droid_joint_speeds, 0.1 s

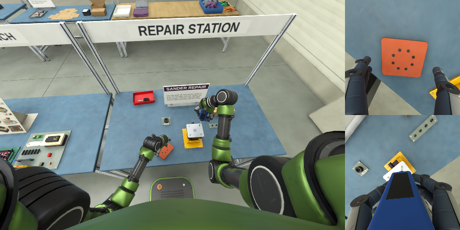R joints 9 7 121 36 -105 132, 488 -226 278, -2 -2 -100, -56 -83 2, 35, tips 0 -27 144, 12 25 146, -12 25 146. L joints -27 -16 105 14 -52 158, 378 44 61, 0 0 -100, 72 -70 0, 126, tips 0 75 146, 12 -74 147, -12 -74 147. Torso joints 813. Base. Head -4 58. Camera 100 -4 944, 53 -4 -85, -7 -100 0

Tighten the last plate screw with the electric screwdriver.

[0.01, 0.14, 0.13, 0.06, -0.24, 0.14, 0.84, 0.000, 0.000, 0.000, 0.000, 0.000, 0.000, 0.000, 0.000, 0.000, 0.00, -0.01, 0.01, 0.00, 0.01, 0.00, 0.00, 0.000, 0.000, 0.000, 0.000, 0.000, 0.000, 0.000, 0.000, 0.000, 0.001, 0.000, 0.000, 0.00, 0.00, 0.00]
